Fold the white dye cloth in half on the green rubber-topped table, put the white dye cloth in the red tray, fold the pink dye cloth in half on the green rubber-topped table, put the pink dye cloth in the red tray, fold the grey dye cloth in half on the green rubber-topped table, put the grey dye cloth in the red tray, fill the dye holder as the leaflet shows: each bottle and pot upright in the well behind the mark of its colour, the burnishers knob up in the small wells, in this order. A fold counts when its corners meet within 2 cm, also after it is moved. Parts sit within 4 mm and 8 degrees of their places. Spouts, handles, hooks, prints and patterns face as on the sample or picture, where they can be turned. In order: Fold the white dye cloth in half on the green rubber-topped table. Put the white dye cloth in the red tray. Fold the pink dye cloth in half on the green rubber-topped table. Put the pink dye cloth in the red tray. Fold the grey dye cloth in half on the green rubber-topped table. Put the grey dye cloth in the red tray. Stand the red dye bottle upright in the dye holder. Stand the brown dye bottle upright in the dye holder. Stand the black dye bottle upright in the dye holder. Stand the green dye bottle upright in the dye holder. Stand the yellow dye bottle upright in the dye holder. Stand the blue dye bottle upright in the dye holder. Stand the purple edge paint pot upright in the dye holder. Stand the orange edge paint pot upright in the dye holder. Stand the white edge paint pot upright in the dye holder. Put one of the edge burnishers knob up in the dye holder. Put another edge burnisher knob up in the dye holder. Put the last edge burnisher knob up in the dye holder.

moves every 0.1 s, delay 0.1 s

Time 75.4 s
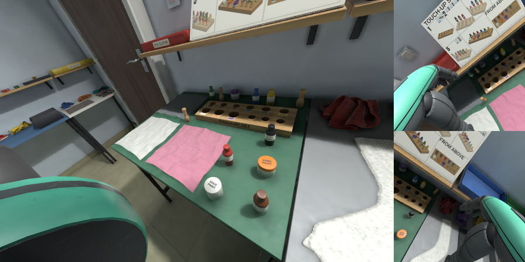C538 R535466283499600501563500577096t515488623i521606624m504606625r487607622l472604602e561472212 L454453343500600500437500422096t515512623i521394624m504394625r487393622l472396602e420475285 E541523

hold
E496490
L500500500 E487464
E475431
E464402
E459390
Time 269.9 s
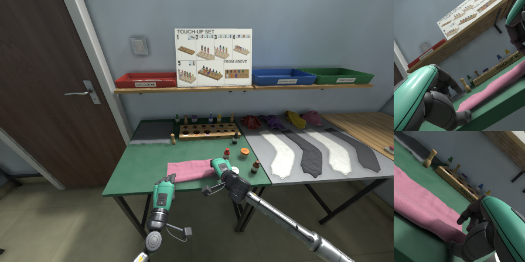C536 R518632352492592537481462590020t515522624i515571625m507544574r490541566l479539560e589594253 L473630336507557582496582443021t515478625i515428625m506456574r490460566l478461560e424606212 E500528

R499501502487502497500t500503500i500498500
R498501502489502498500t501508499i501494499m500500499r500500498l500500498
R499502502490502498500t500503500i500498500m500500501r500499500l501500500
R500502502491501498500t500498500i500501500r500500501 Lt500501500
R500501501494501499500l500500501
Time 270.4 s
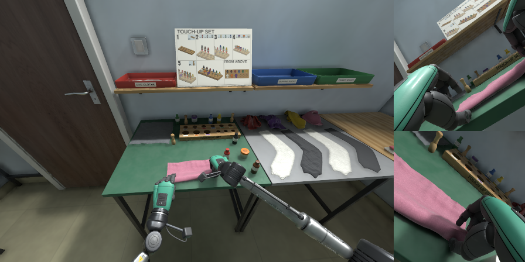C536 R518633352496598519483481597014t515527624i516568625m507544574r490540565l479539559e586592259 L473630336507557582496582443021t515478625i515428625m506456574r490460566l478461560e424606212 E500528

Lt500501499
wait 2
Rt500501500i500501500
R500500500500500499500t500503500i500498500
Rt501510498i501492498m500500498r500500498l500500498 Lt500500501
R499500500499500500500t501516497i501485497m500500497r500500497l501500497
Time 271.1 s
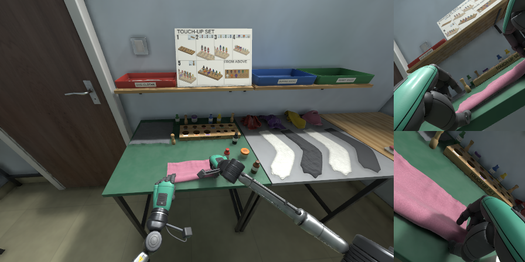C536 R518633352497599515483484597017t515525624i515570625m507544575r490540566l479539560e585591261 L473630336507557582496582443021t515478624i515428625m506456574r490460566l478461560e424606212 E500528

Rt502516496i502485496m500500497
Rt501512497i501489497m500500497r500500497l501501497
Rm500500497r500500497
R500500500499500499500t500502500i500499501m500500497l500500498
Rt500500501i500501501m500500497r500500497l500500498 Lt499500500
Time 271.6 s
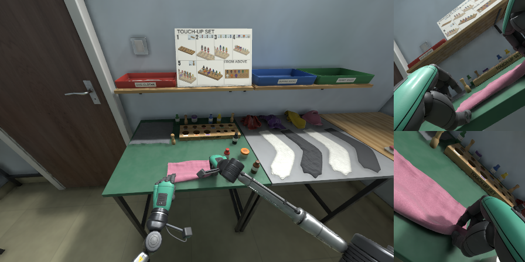C536 R518633352497599515483485597000t516540621i517555622m507544570r490540562l479540556e585591262 L473630336507557582496582443021t515478625i515428625m506456574r490460566l478461560e424606212 E500528

Rt499499501i499502502m500500497l500500498
Rt499498501
R500500500499500500500t499497501i499503501m499500500r500500501l500500501
Rt499495501i499504501m499500505r500500503l500499504
R500500500t499493502i499505502r500500504l500499503
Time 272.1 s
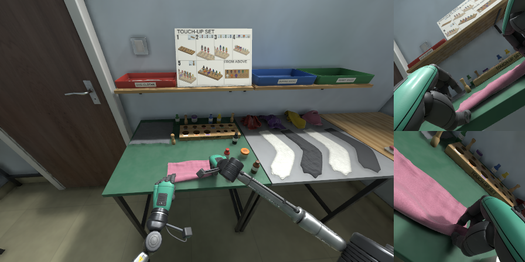C536 R518633352498599513483487598000t516538623i516557624m507544567r490540559l479540553e585591262 L473630336507557582496582443021t515478625i515428625m506456574r490460566l478461560e424606212 E500528

R500501500t500499501i500502501m500500506r500500505l500499505
Rt500503501i500497501m500500504
R500500499499499500500i500495500
Rt500505500i500495500
Rt500505500i501494500
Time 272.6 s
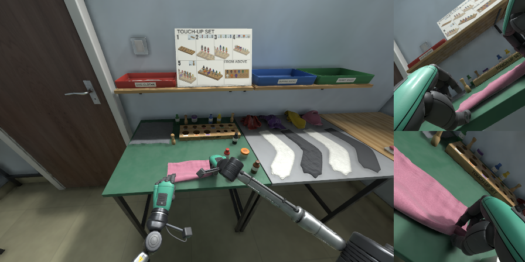C536 R518634352498599512483488598000t515536624i516559626m506544574r491540565l478539559e585591262 L473630336507557582496582443021t515478625i515428625m506456574r490460566l478461560e424606212 E500528

R500500500t500505500i501494500
Rt500505500i501494499
Rt500507499i501492498
Rt500506499i501495498
Rt500509497i501489497m500500499l500500499
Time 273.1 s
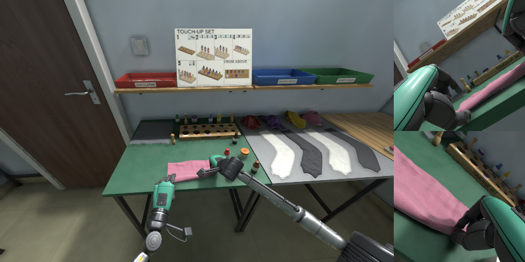C536 R518633352498599512482488598000t515539625i516555626m506544574r491540566l478539560e585591262 L473630336507557582496582443021t515478625i515428625m506456574r490460566l478461560e424606212 E500528

Rt501516494i503483494m500500497r500500497l501500497
R501500500501500500500t502520492i504478492
R501498499503500500500m500500497l501501497
R501496498505500501500m500500497r500500497l501501497
R500494498507499501500m500500497
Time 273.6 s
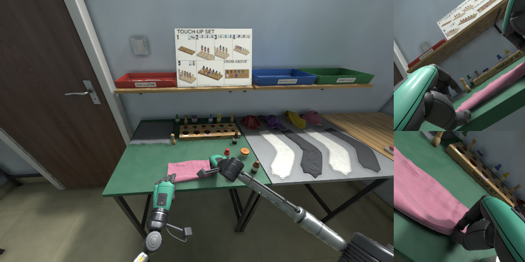C536 R518633352498599514482486597000t516539625i516553626m506544571r491540563l479539557e585591262 L473630336507557582496582443021t515478625i515428625m506456574r490460566l478461560e424606212 E500528

R500492498508499502500m500500497r499500497l500500498 Lt501500500
R501492497510498502500m500500497r499500497l500500498
R501491497511498503500m500500497l500500498e511500488
R501490496512498503500m500500497r500501497l500501498e510500488
R500489497512498503500m500500497
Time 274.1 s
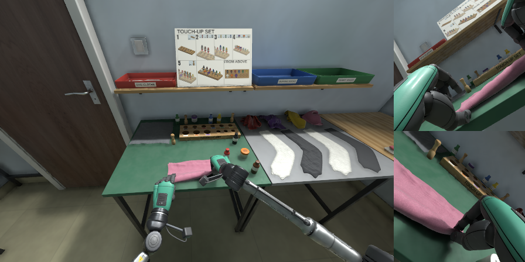C536 R519629351494595529481470593000t516539625i516553626m506544566r490540559l479540553e589592256 L473630336507557582496582443021t515478625i515428625m506456574r490460566l478461560e424606212 E500528

R500490497512498503500l500501499
R500491498511498503500m500501498r500501499l500501499
R501493498510498502500
R501493499509499502500r500502499
R501494499508499502500
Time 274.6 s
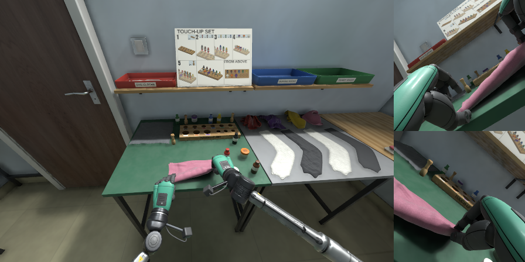C536 R518624350488586549479450584000t516539625i516552626m506545563r490542556l478541551e592593248 L473630336507557582496582443021t515478625i515428625m506456574r490460566l478461560e424606212 E500528

R500496499507499502500
R500498499
hold
hold
R500500500
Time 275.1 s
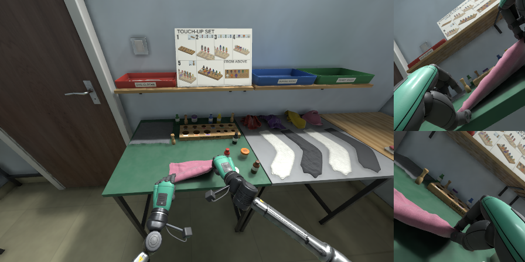C536 R518622350486582556479443579000t516539625i516552626m506545563r490543556l478541551e592595245 L473630336507557582496582443021t515478625i515428625m506456574r490460566l478461560e424606212 E500528

Lt500501500
L503499500500501500500
L505498501i500499500
L507498501t500501500
L507498501500501500500t500501500
L507499500
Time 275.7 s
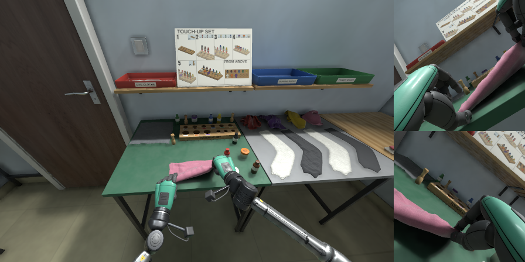C536 R518622350486582556479443579000t516539625i516552626m506545563r490543556l478541551e592595245 L476630336508557582495582443022t515479625i515427625m506456574r490460566l478461560e425606213 E500528

L507498501t500502500i500499500
L508498501500501501500
L509498501t500502500i500498500
L509499502500501500500
L509498502500501500500t500501500
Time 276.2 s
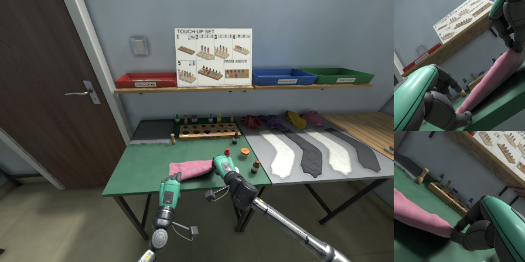C536 R518622350486582556479443579000t516539625i516552626m506545563r490543556l478541551e592595245 L480629337509557582493582443025t515481625i515425625m506456574r490460566l478461560e428607214 E500528

L510498502500502500500t500501500
L511499502t500501500i500499500
L513500503500501500500t500501500e503502508
L514500504500501500500t500502500i500498500e501501511
L513499505500502500500e501501511
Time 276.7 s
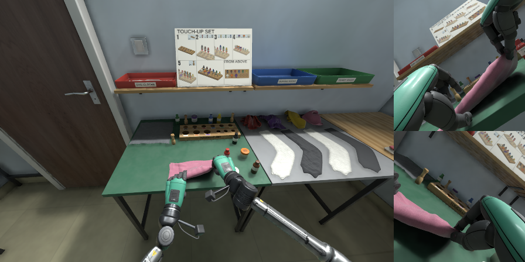C536 R518622350486582556479443579000t516539625i516552626m506545563r490543556l478541551e592595245 L486629338511557581492582443027t515482625i515424625m506456574r490460566l478461560e430608216 E500528

L513499505e501501511
L511500506e499502513
L509499507500501500500e498501514
L506500510e497500515
L503500513e500500515
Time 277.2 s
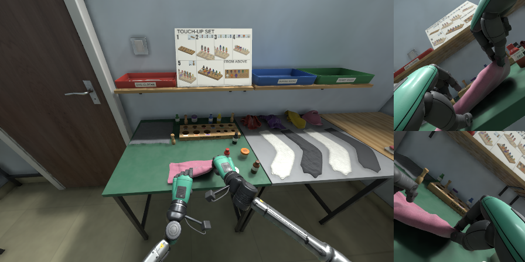C536 R518622350486582555479443579000t516539625i516552626m506545563r490543556l478541551e592595245 L492629341513557581491582444029t515483625i515423625m506456574r490460566l478461560e430608223 E500528

L502500514e502501513
L500499513
L494499510
L489500507
L487500503
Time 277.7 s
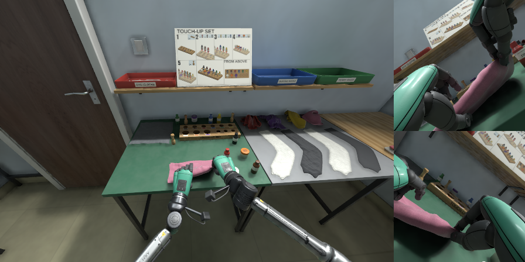C536 R518622350486582555479443579000t516539625i516552626m506545563r490543556l478541551e592595245 L490629348513557581491582444029t515483625i515423625m506456574r490460566l478461560e430609229 E500528

L487499500500499500500t500499500i499501500
L488500498
L489500498500498500500t500498500
L489500498t500499500i500501500
L490500498500498500500
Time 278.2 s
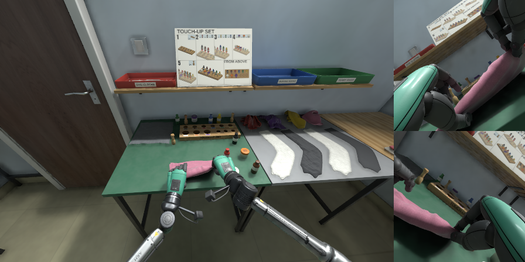C536 R518622350486582556479443579000t516539625i516552626m506545563r490543556l478541551e592595245 L484629348511557581492582443027t515482625i515424625m506456574r490460566l478461560e426608228 E500528

L491501497t500495499i501506499l501500499
L491501497t500498500i500503500l501500500
L491500498t500495499i500505499l500500499
L492500498500499500500t500499500i500500501l500500501
L493500498t500496499i500504499l500500499
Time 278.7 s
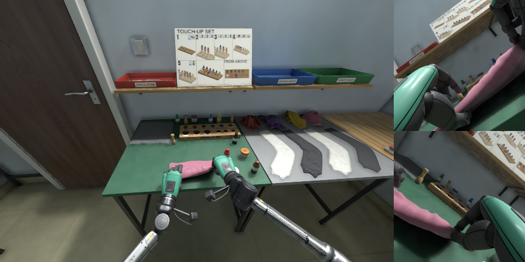C536 R518622350486582556479443579000t516539625i516552626m506545563r490543556l478541551e592595245 L479629347510557581493582443021t515478624i515428625m506456574r490460566l479461559e423607226 E500528

L494500498t500501500i500499500l501500500
L494500498i499500500
L494500498500499500500i500499501
L496500498
hold
